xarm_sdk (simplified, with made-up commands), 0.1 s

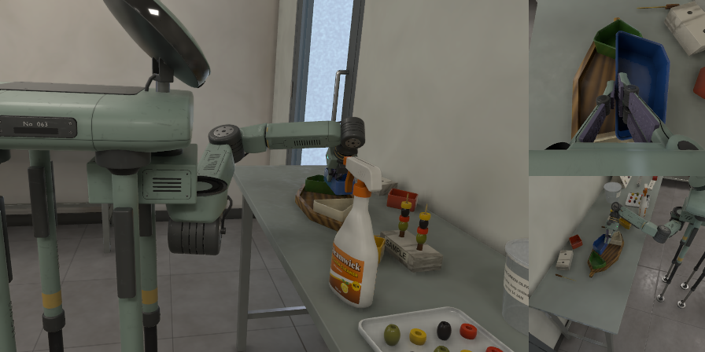R 665 415 1042, 4 69 -73, 100 -5 1, 3. Base. Camera 230 -892 1416, 15 95 -27, 99 -14 5
arm.set_servo_cartesian([665.5, 415.4, 1041.8, 179.1, -43.3, 88.0])
arm.set_gripper_position(24)
base.move(0.0, 0.0, 0.0)

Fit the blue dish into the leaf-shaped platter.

arm.set_servo_cartesian([664.5, 415.0, 1031.8, 179.7, -43.2, 87.5])
arm.set_gripper_position(0)
